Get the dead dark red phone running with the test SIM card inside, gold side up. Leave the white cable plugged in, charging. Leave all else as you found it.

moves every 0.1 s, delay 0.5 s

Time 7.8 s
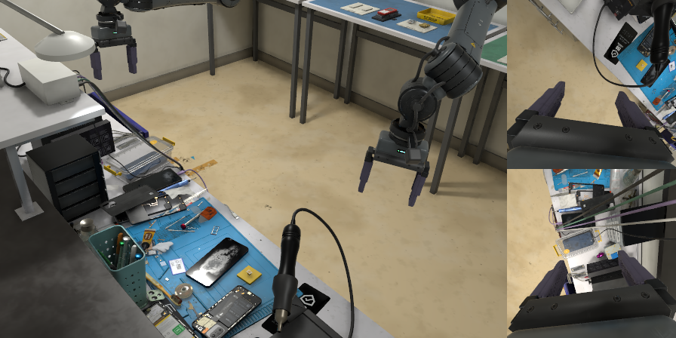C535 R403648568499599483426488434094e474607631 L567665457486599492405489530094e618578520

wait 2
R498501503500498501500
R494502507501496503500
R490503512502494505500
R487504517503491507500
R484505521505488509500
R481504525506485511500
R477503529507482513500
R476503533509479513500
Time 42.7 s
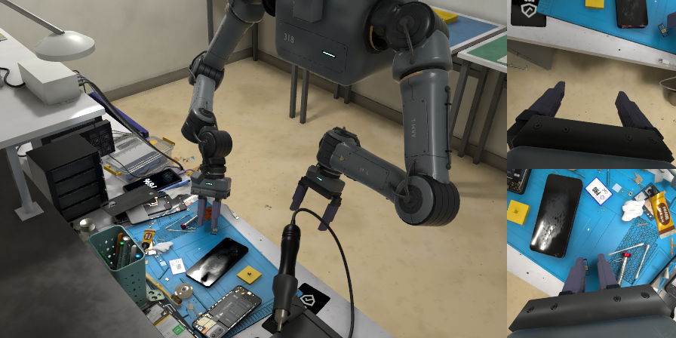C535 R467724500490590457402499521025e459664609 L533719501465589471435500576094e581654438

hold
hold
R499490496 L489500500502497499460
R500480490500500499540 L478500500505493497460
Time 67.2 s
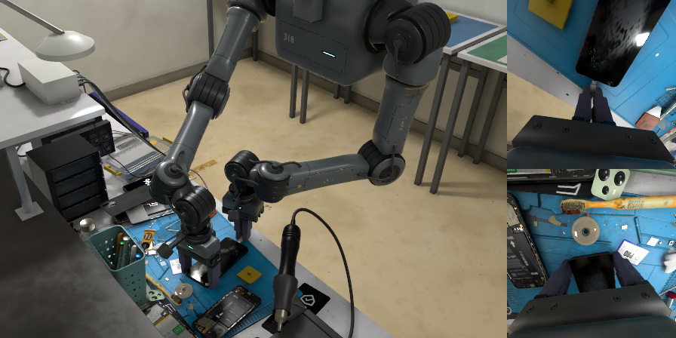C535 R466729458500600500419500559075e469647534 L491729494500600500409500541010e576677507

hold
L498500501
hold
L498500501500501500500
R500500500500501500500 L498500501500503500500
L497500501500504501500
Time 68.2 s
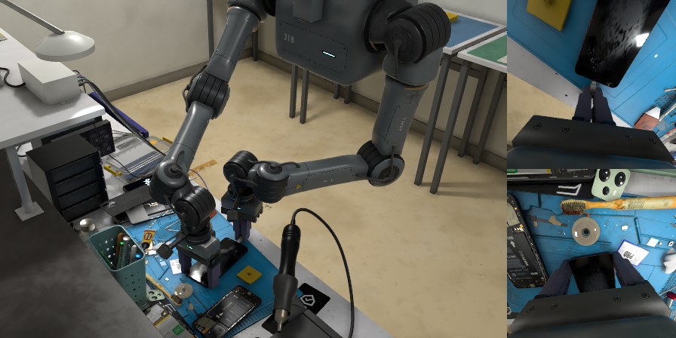C535 R466729458500600500419500559075e468647534 L491729494501600500409501541010e575677506

L499500499500507501500
L499500499500506500500
L499500498500505500500
L499500497500504501500
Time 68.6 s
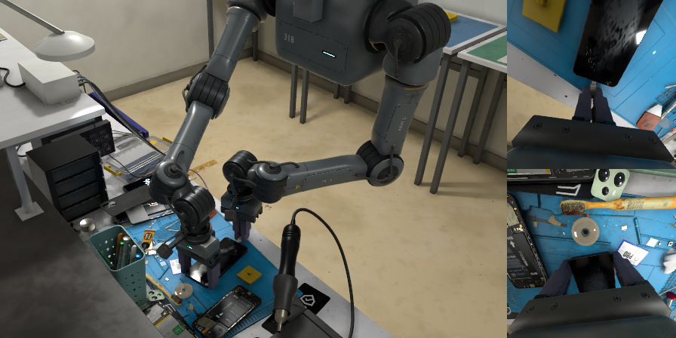C535 R466729458500600500419500559075e468647534 L490729494501600500411501546010e575677506

L500500497500503501500
L500500496500502500500
L500500496500502500500
L499500496
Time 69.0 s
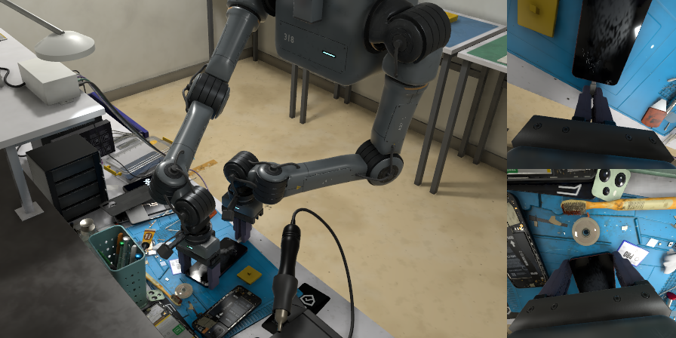C535 R466729458500600500419500558075e468647534 L491729494501600500416501554010e574677507

hold
hold
hold
hold
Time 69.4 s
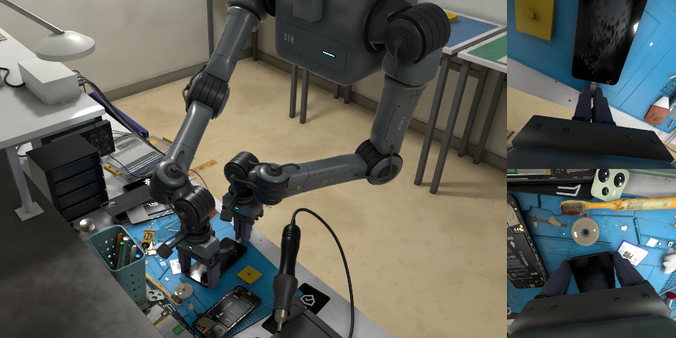C535 R466729458499600500419500559075e468647534 L491729493500600500419500558010e574676507

R502501501
R502501502 L498500496499500501500
R503501503501501499500 L497500495
L497500494498499501500
R504502504502500498500 L496500494
R504502505 L496500494498500501500
R505501505 L496499494
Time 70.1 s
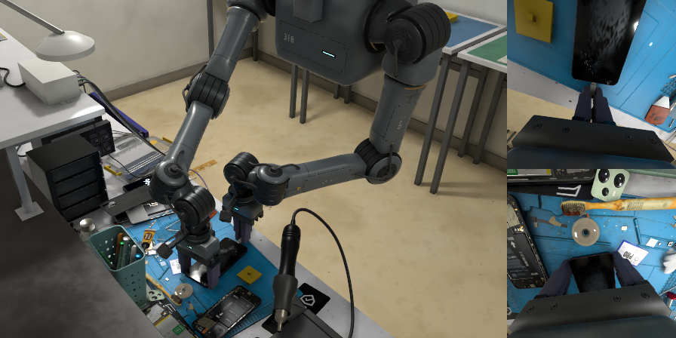C535 R466729458499600500419500559075e468647534 L491729493500600501419500559010e574676508

R505502506 L496499493498500502500
R505502506503500498500 L495499493
L495499492
hold
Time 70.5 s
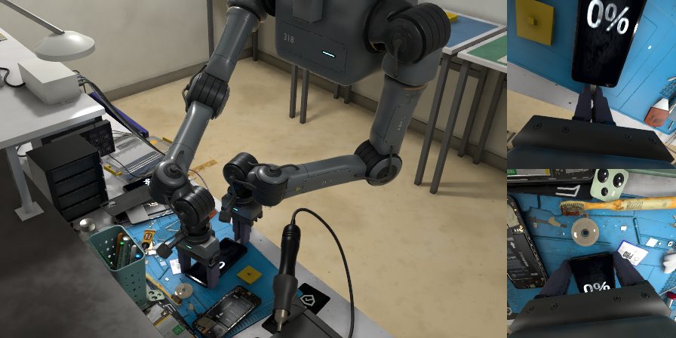C535 R466729458500600500419500559075e468647534 L490729492500600500419500559010e574677506

hold
L496499494
R504502504502500498500 L498499496499499501500
R503502503 L499499497
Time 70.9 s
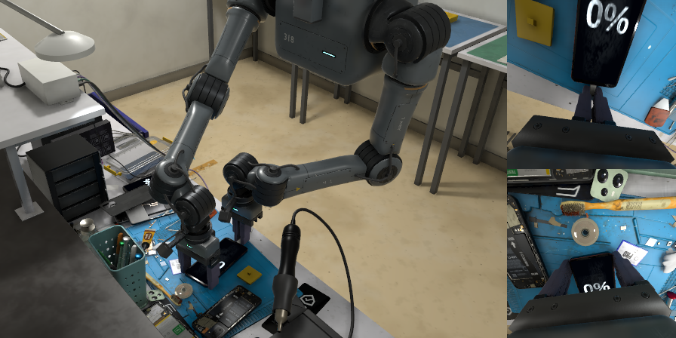C535 R466729458499600499419500559075e468647535 L490729492500600499419500559010e574677506

R502501502501500499500 L500499499500500501500
R501500501500500500500 L501499500500500500500
R500500500 L501499501
hold
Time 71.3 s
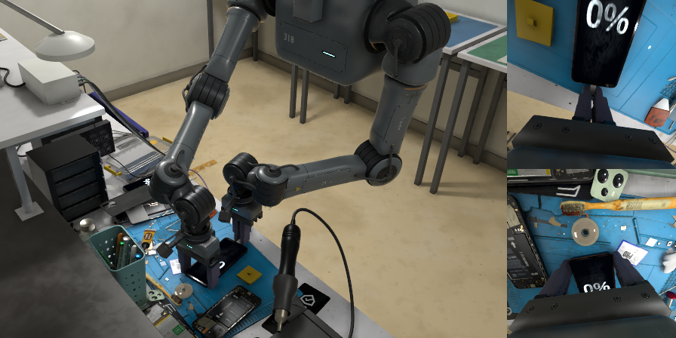C535 R466729458499600499419500559075e468647535 L490729492500600500419500559010e574677506

hold
L501500501
hold
R499500499499500501500
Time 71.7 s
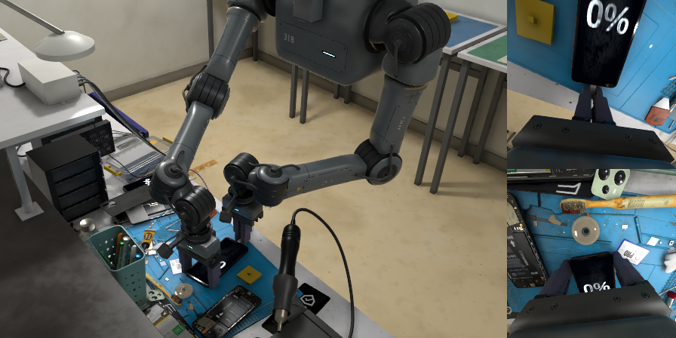C535 R466729459500600500419500559075e468647534 L491729492500600500419500559010e574676507

hold
hold
R499500499499500500504 L500499500501500500504
R499500499499500500513 L499499500501500500517
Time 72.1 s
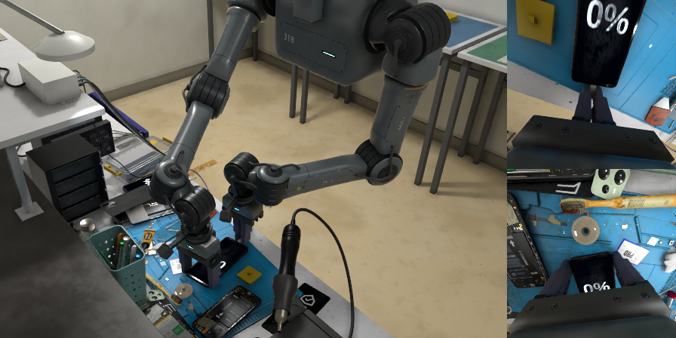C535 R466729459500600500419500559075e469647534 L491729492500600500419500559010e574677507

L499500500
hold
hold
hold
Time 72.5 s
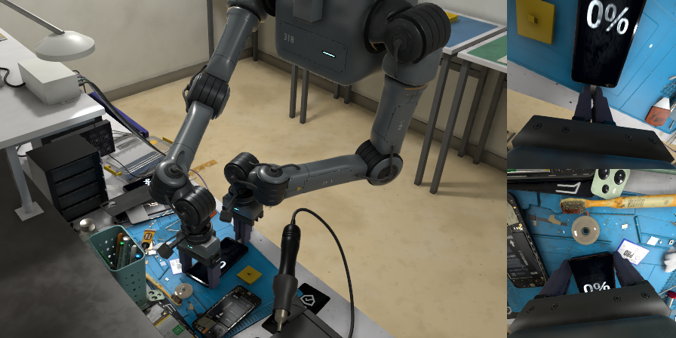C535 R466729459500600500419500559075e469647534 L491729492500600500419500559010e574677507

hold
L501498500
L503491503
L506484507499500500534
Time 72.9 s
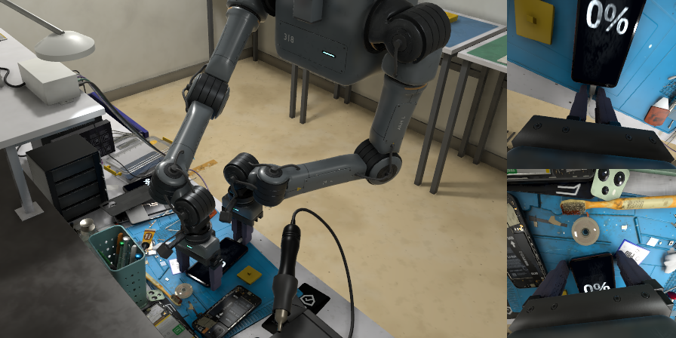C535 R466729458500600500419500559088e468647535 L491729492500600501419500559026e574676507

L509482509496500503500
R500500500 L512482510492501506500
L516481511489502508500
R501500500 L518480513487502510500
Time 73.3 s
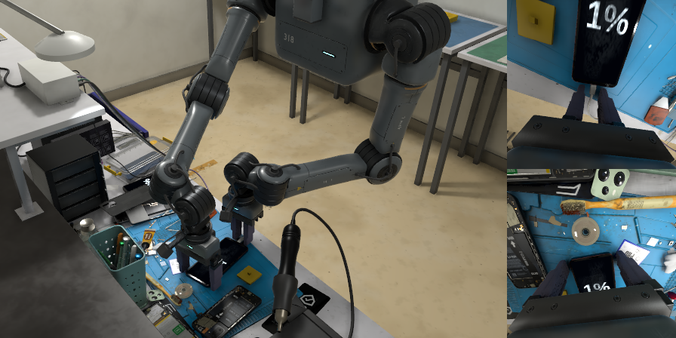C535 R466729458500600499419500559088e468647535 L491728492500600501419500559027e574676508

R506500508 L519479515486502511500
R512500517 L520479515486503511500
R516501522 L518483514488502509500
R516501522 L514486510490501507500
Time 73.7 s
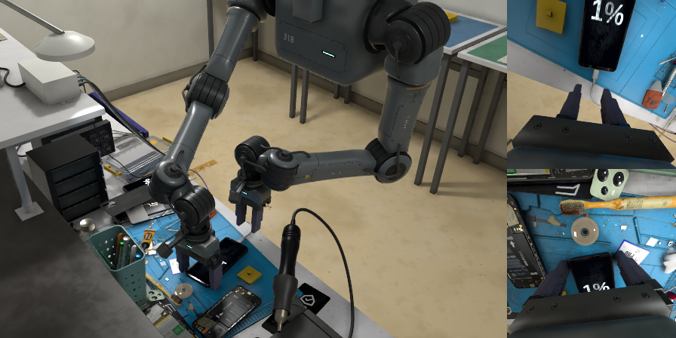C535 R466729458500600499419500559088e468647535 L495720497493599492420500560045e580676509

R512500518 L508490506493501505500
R508500512 L504494503496501503500
R504500505 L502497502
hold
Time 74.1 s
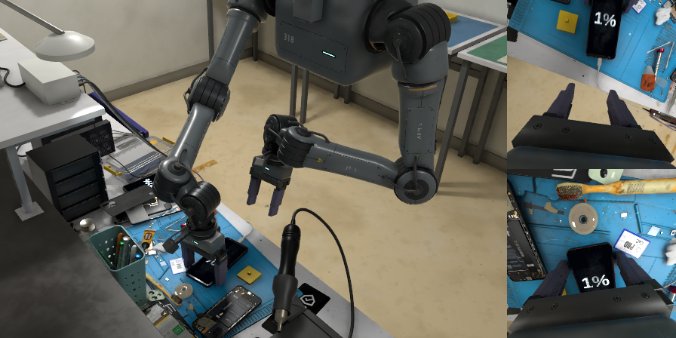C535 R469729463500600499419500559088e469651538 L504711503477593472422500563061e591676488

hold
hold
R500500500
R500500500500500500493
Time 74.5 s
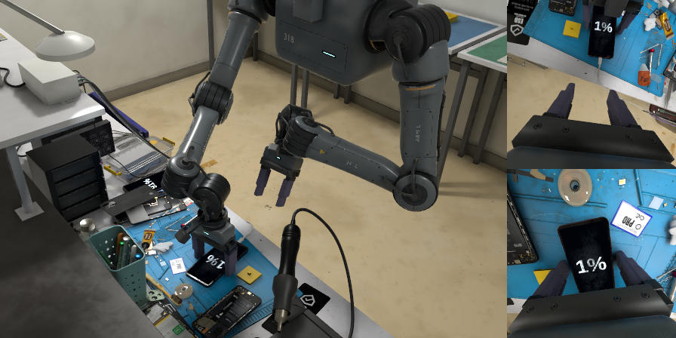C535 R474729470500600499419500559088e470657545 L507707506470588464423500564061e590675479

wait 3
R500500500500500500493
hold
R500500500500500500493
hold
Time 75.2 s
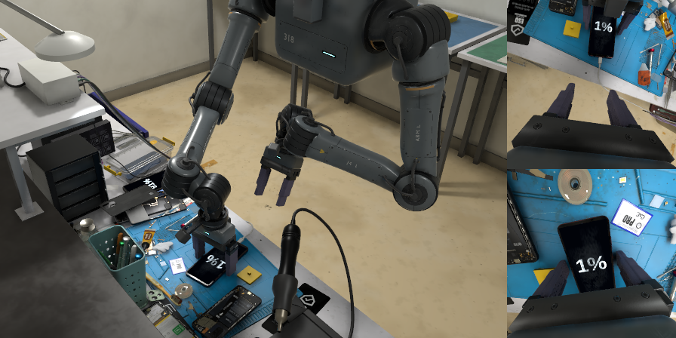C535 R474729470500600499419500559088e471657545 L508707506470588464423500564061e590675479

hold
hold
hold
hold
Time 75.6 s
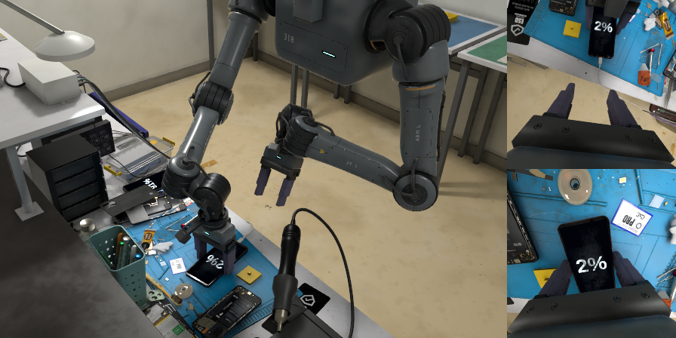C535 R474729470500600499419500559076e471657545 L508707506470588464423500564061e590675480

hold
hold
hold
hold
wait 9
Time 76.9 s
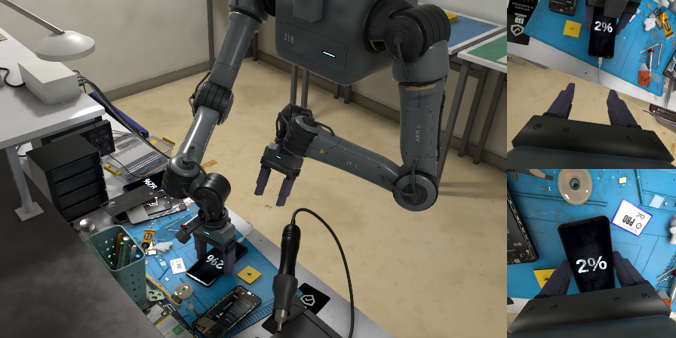C535 R474729470500600499419500559076e471657545 L508707506470588464423500564061e590675480

hold
hold
hold
hold
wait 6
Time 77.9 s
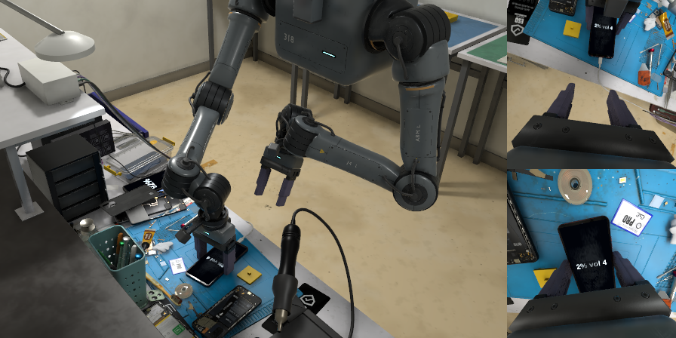C535 R474729470500600499419500559076e471657545 L508707506470588464423500564061e590675480

hold
R501500500
hold
hold
R501500500500500500516
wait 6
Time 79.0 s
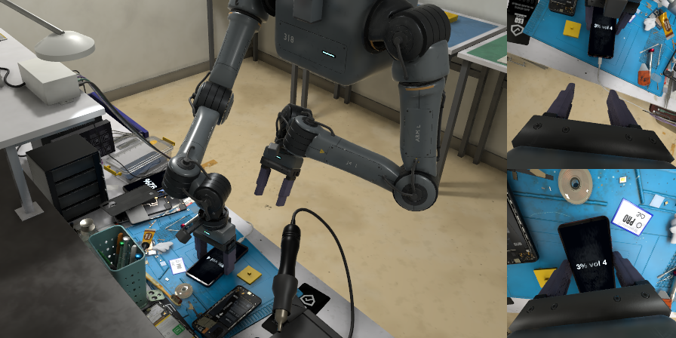C535 R474729470500600499419500559076e471657545 L508707506470588464423500564061e590675480

R500500499e490492496
Re482486493
Re481484493 L499500499
R499500501e482484493
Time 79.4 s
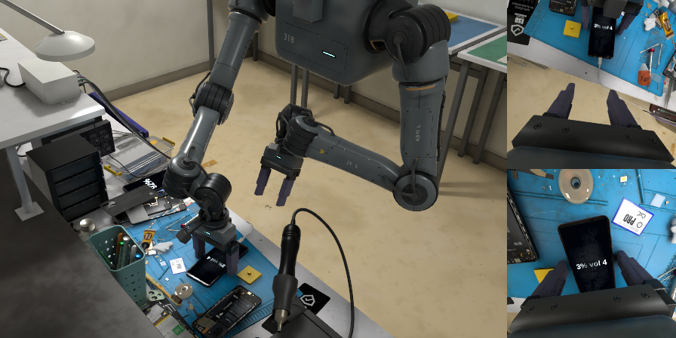C535 R475729470500600499419500559092e471657545 L508707506470588464423500564061e590675479

Re483483493
Re484482492
Re485481491
Re486480491
